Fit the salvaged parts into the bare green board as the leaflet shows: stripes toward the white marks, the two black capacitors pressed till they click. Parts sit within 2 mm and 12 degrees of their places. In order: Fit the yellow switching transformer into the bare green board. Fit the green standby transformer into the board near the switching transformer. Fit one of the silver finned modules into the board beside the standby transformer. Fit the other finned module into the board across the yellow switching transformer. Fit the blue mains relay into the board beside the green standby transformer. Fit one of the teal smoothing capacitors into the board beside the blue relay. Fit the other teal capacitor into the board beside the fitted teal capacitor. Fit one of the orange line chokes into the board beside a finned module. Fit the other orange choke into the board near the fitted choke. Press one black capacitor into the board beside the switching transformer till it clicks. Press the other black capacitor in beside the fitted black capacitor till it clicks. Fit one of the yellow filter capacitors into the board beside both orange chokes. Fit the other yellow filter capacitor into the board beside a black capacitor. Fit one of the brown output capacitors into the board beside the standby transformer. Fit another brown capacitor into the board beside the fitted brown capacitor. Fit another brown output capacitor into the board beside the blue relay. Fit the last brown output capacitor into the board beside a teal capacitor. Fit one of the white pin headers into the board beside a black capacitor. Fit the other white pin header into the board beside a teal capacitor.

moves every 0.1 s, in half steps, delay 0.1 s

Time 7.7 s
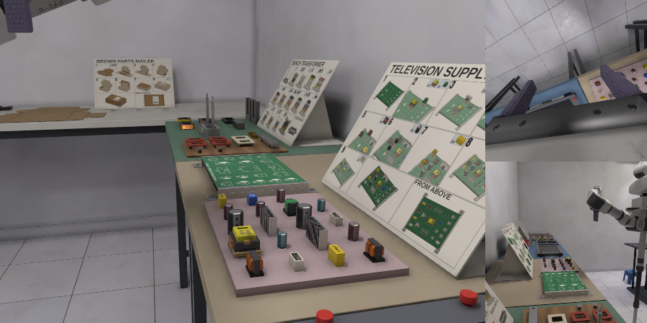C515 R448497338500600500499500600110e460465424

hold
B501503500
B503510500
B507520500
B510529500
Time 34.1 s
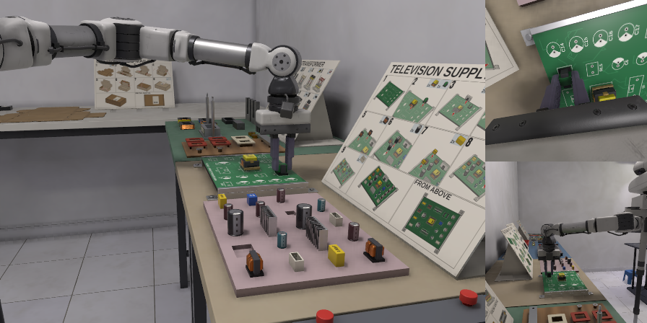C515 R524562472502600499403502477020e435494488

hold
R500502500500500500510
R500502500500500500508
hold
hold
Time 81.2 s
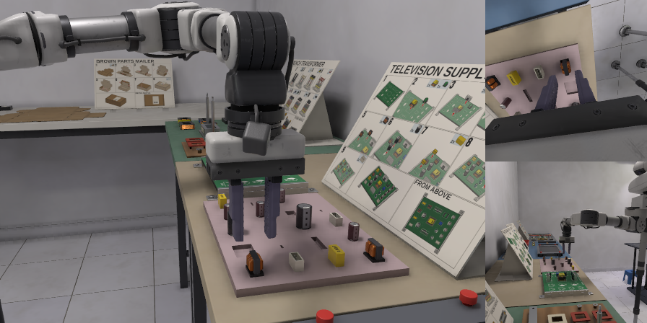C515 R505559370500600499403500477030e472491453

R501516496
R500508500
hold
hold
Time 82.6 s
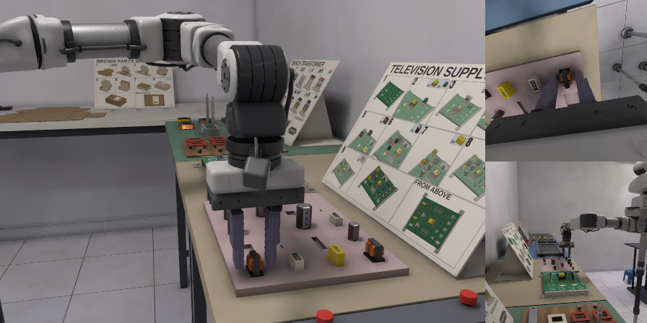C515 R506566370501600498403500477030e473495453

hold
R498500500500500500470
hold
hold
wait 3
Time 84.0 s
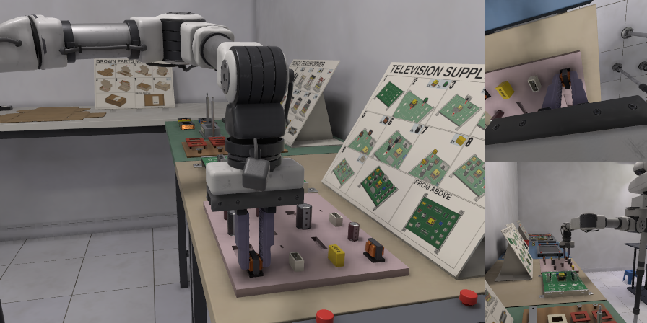C515 R505566370501600498403500477016e473495453

R502474500
R502450502e498484502
R501432506500496500500
R503436523500486500500
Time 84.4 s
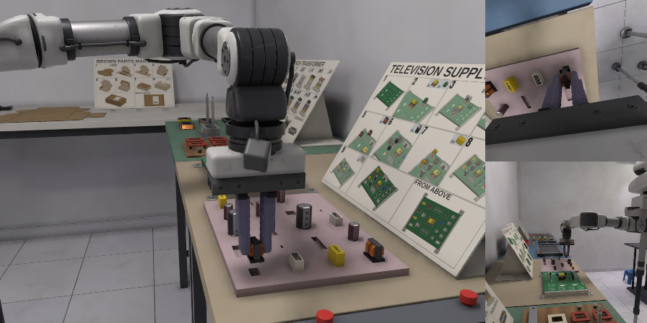C515 R506557370501600498403500477016e472491454

R504454544500474502500
R507476576500454502500
R510492601500436500500
R511498622502420500500
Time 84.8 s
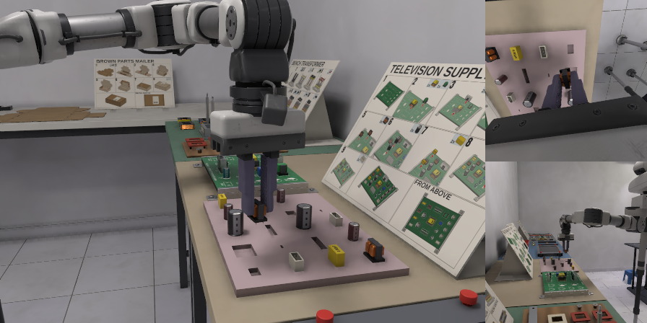C515 R507551383501600498414500450016e464487463

R511500630502412500500
R512500634500410500500
R512502634500410500500
R512500634500408500500
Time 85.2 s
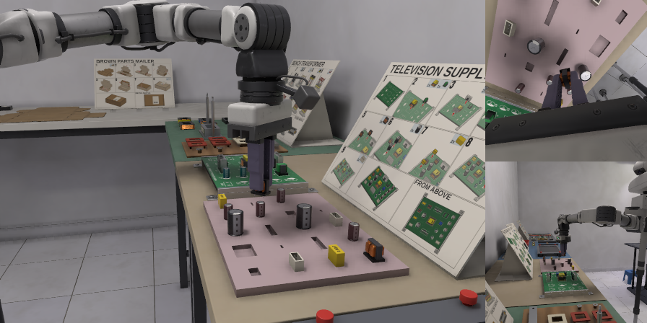C515 R509551410501600498459499409016e450485478

R512500634502408500500
R512500634502408500500
R510502634500410500500
R510502634500410500500
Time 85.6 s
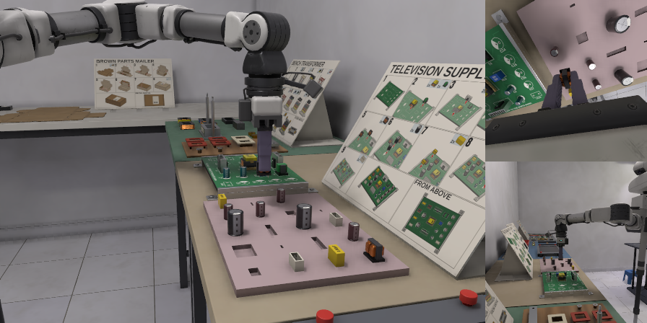C515 R512551437501600499522499402016e436484486

R510502636502408500500
R512500634502408500500
R512500634500408500500
R511502632500410500500
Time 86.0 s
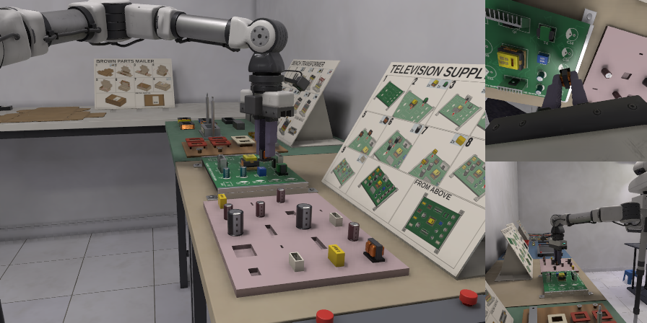C515 R514551464501600499576498435016e428483489

R509502629502410500500
R509502621502414500500
R510502611502420500500
R510502592500432500500
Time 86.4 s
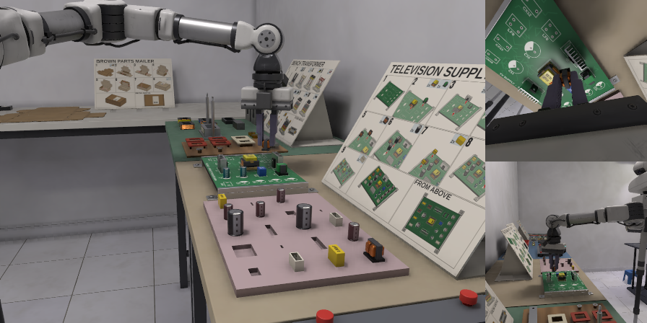C515 R516551488501600499599499489016e426483490

R508504574502444500500
R505516550502460500500
R501530531502474500500
R501540515500486500500
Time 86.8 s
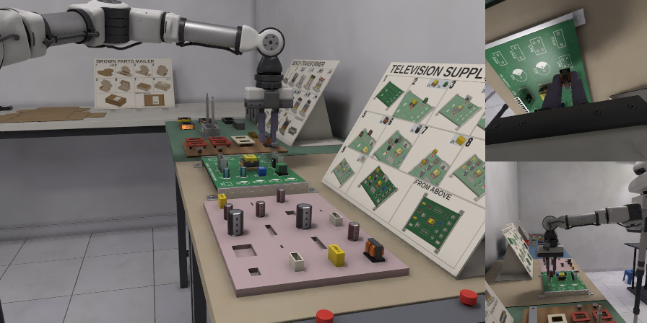C515 R517554500501600499598499520016e428486490

R501540506
R502530500
R500518500
hold
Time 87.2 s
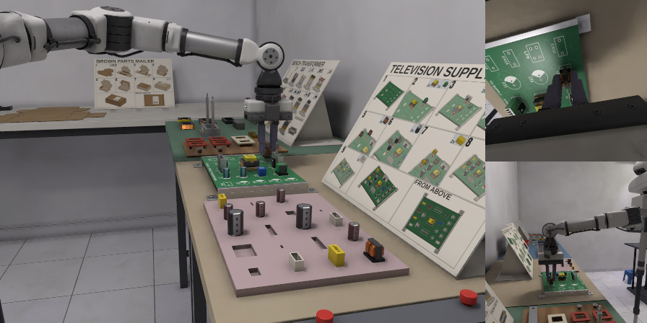C515 R517560501501600499597499523016e429489490

hold
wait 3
R500500500502500498500
R500502500
R500506500
